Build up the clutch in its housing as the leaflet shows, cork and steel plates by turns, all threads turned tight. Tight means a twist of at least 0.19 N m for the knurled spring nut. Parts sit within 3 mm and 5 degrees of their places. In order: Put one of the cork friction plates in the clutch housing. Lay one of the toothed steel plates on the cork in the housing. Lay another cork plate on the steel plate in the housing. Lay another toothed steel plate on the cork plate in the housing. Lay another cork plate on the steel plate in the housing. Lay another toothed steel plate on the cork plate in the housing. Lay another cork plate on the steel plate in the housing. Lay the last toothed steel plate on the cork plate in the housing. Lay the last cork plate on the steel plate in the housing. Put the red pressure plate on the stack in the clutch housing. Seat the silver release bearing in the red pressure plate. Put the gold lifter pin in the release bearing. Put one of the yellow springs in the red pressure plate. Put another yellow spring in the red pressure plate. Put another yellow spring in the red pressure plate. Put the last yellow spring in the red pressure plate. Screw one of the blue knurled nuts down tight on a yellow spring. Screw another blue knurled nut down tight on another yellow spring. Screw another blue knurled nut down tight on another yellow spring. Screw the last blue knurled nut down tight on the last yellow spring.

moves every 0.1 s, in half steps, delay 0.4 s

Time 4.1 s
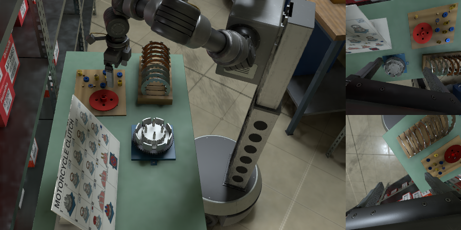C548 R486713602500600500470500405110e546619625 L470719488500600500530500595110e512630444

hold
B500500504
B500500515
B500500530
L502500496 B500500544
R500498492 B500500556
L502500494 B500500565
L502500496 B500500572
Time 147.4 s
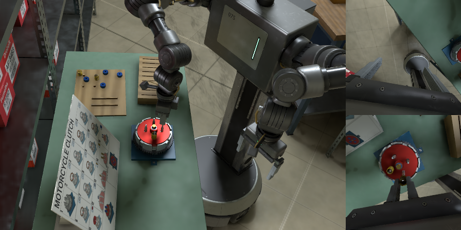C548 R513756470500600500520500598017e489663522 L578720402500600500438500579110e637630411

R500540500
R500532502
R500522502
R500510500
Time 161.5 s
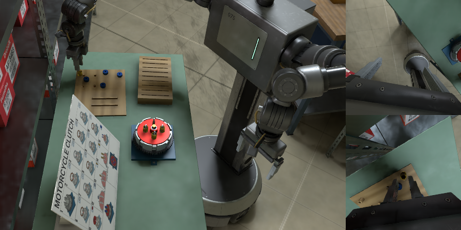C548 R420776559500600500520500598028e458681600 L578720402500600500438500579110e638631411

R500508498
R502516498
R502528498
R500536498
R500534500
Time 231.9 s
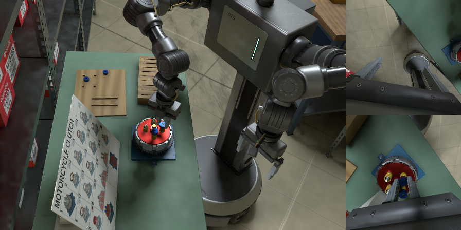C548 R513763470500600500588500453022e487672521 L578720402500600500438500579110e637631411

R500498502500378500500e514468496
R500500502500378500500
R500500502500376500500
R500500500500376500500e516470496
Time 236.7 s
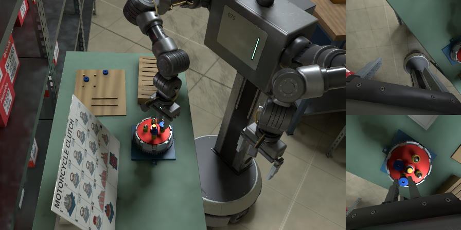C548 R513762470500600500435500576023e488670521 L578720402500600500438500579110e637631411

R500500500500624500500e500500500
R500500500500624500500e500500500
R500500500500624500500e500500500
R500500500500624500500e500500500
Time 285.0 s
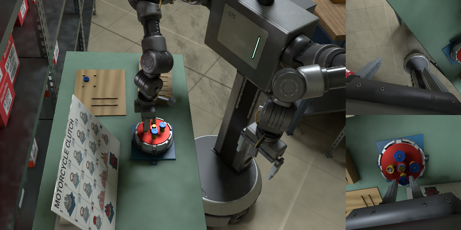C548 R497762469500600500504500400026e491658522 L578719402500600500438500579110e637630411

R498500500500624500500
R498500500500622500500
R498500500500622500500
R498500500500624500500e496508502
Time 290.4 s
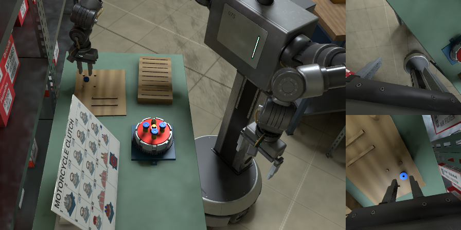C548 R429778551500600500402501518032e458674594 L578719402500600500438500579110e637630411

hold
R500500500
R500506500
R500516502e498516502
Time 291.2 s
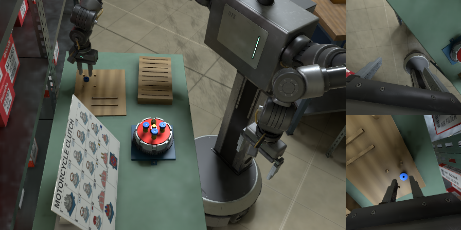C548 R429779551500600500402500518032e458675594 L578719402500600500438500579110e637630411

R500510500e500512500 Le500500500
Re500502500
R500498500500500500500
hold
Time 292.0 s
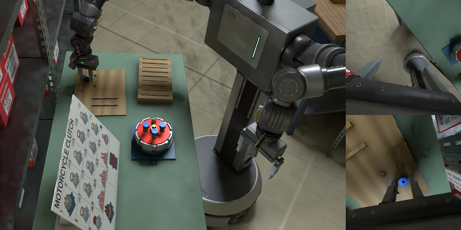C548 R429786551500600500402500518032e457683594 L578720402500600500438500579110e637630411

R500500500
hold
hold
hold
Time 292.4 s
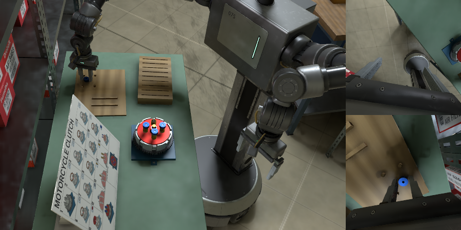C548 R429786551500600500402500518024e457683594 L578719402500600500438500579110e637630411

hold
R500484500e500500512
R502466498e502494514
R508442494500494500500e502478516
R518428482500484500500
R540430458500464500500
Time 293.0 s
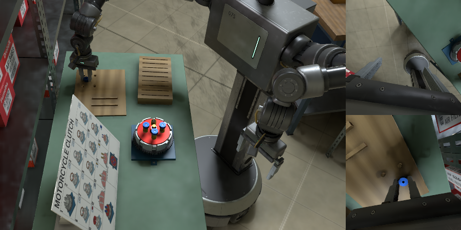C548 R428786551500600500402500518024e457683594 L578719402500600500438500579110e637630411

R568446434500446498500
R582452418500432500500
R588456412502426500500
R588458412500424498500e508460432
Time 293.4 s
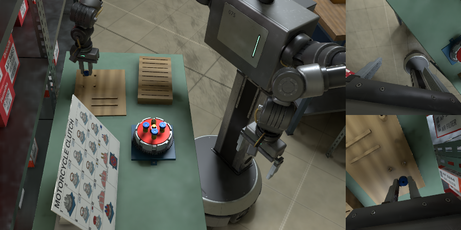C548 R431774548499600500400500510024e458679597 L578719402500600500438500579110e637629410

R588456414500426498500e514456424
R590456414500426498500
R590456412500424500500
R590464412500426500500
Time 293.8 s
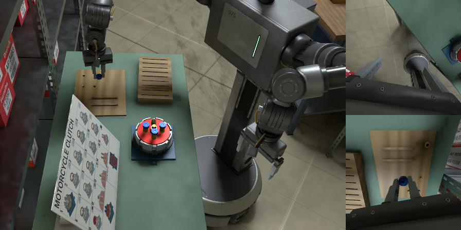C548 R448764532499600500408499461024e458672589 L578720402500600500438500579110e637629410

R590474412500426498500
R592486408500424498500
R592498408500424500500
R594504408500426500500e551486394
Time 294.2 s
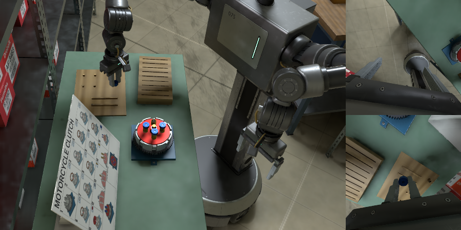C548 R466755514499600500441500419024e462663572 L578719402500600500438500579110e637630411

R594506410500428500500e561480396
R586508414498430498500e566484404
R576512426498438498500e558500420
R548516454500458500500
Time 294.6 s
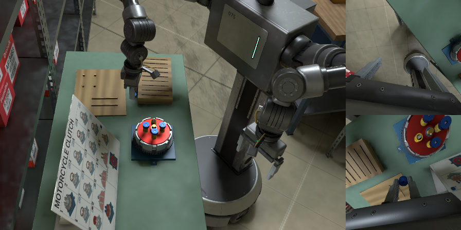C548 R486753495500600501492501400024e469659552 L578719402500600500438500579110e637630411

R522518480500478500500
R504512496
hold
hold
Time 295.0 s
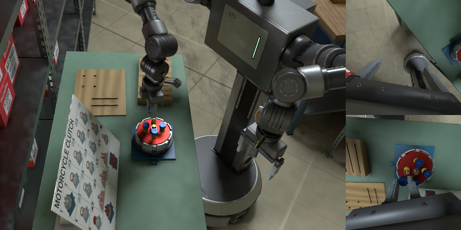C548 R503755479500600500538500407024e482656532 L578720402500600500438500579110e637630411

R500500500
hold
hold
hold
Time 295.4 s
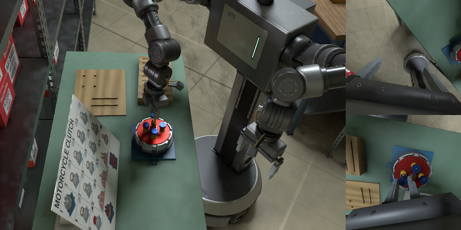C548 R504757477500600500543500410024e485658528 L578719402500600500438500579110e637630411

hold
hold
R500504500
R500510500
R500516502
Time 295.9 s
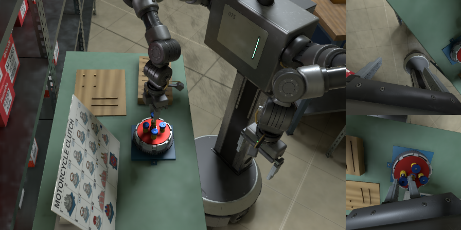C548 R504757477500600500543500410024e485658528 L578720402500600500438500579110e637630411

R500520502
R500520502
R502514500
R500508500
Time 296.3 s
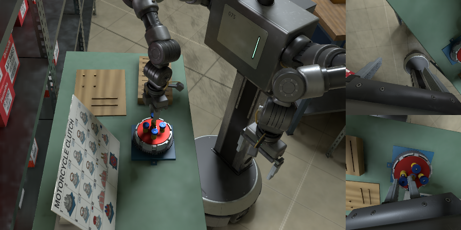C548 R504758477500600501543500410024e485659528 L578719402500600500438500579110e637630411

hold
hold
R500500500500548500500
R500500500500598500500
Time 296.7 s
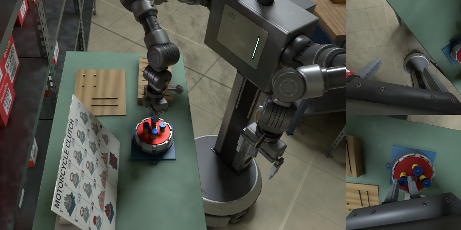C548 R505762477500600500543500410024e484662527 L578720402500600500438500579110e637630411

R500500500500622500500
R500500500500622500500
R500500500500622500500
R500500500500624500500
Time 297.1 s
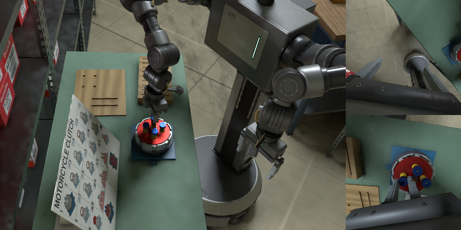C548 R505762477500600500532500405024e484663527 L578719402500600500438500579110e637630411

R500500500500624500500e498504500
R500500500500624500500
R500500500500622500500e502494500
R500500500500622500500e500496502
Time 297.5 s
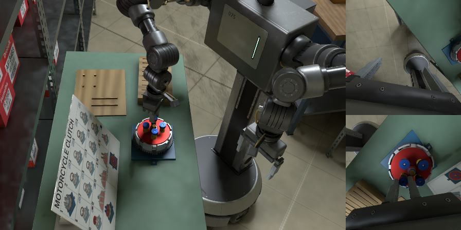C548 R505762477500600500439500421024e480670529 L578719402500600500438500579110e637630411

R500500500500624500500e504492498
R498500500500624500500e500500500
R498500500500622500500e500500500
R498500500500622500500e500500500
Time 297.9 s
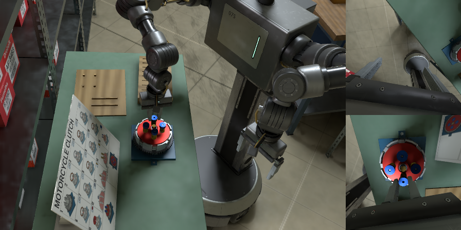C548 R505762477500600500400500497024e481669529 L578720402500600500438500579110e637630411

R498500500500624500500
R498500500500622500500e500498500
R498500500500624500500
R498500500500624500500e502492500
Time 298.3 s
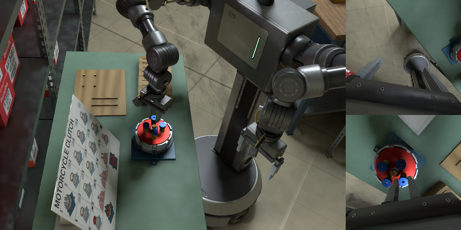C548 R505762477500600500426500567024e481669529 L578719402500600500438500579110e637630411

R498500500500624500500
R498500500500624500500e502494500
R498500500500624500500e502498498
R498500500500624500500e504492498
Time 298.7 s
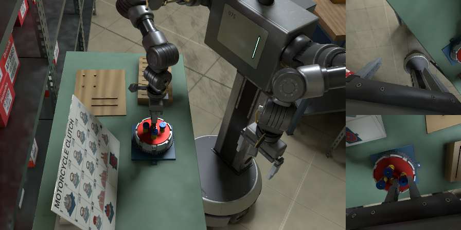C548 R505762477500600500505500600024e480670528 L578719402500600500438500579110e637630411

R498500500500624500500e500498500
R498500500500624500500
R498500500500622500500e498502502
R498498500500616500500
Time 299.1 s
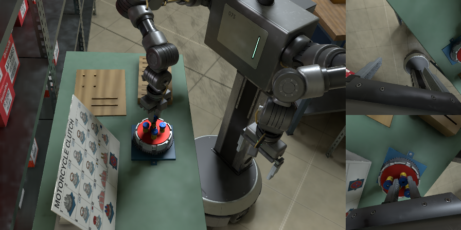C548 R505762477500600500580500560024e481670528 L578719402500600500438500579110e637630411

R500498500500574500500e500500500
R500498500500530500500
hold
hold
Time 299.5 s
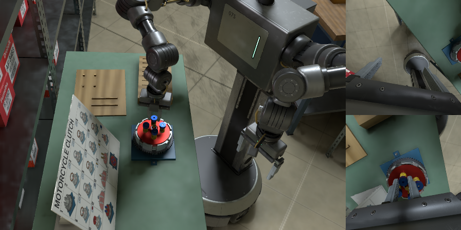C548 R505762477500600500597500476024e480670529 L578720402500600500438500579110e637630411

R500498500500450500510
R500498500500402500507e508476498
R500498502500378500500
R500500502500376500500
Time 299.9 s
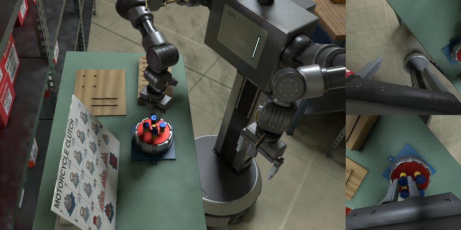C548 R505762477500600500584500445024e480670528 L578719402500600500438500579110e637630411

R500500500500376500500e514472494
R500500500500376500500
R500500500500376500500
R502500502500376500500e516474494
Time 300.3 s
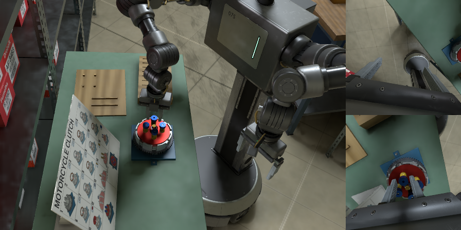C548 R504762477500600500600500497030e482667528 L578720402500600500438500579110e637630411

R500500500500376500500
R500500500500376500500
R500500500500378500500e520472492
R500498500500378500500
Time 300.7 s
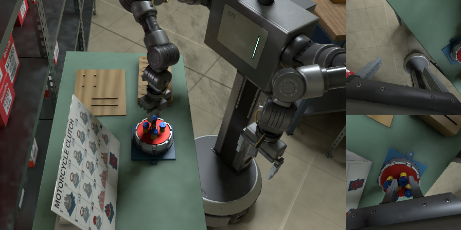C548 R504762477500600500565500576031e484662527 L578719402500600500438500579110e637630411

R500498502500376500500e508488498
R500500502500376500500e498502502
R500502500500378500500e498502502
R500500500500376500500e500500500
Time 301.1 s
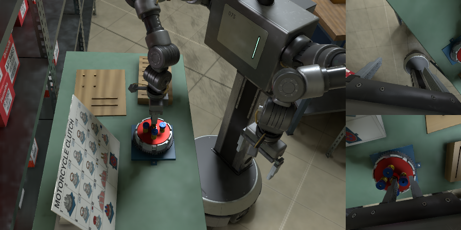C548 R504762477500600500483500598031e488656526 L578719402500600500438500579110e637630411

R500498500500376500500
R500500500500376500500e496502502
R500500500500376500500
R500500500500376500500e496504502
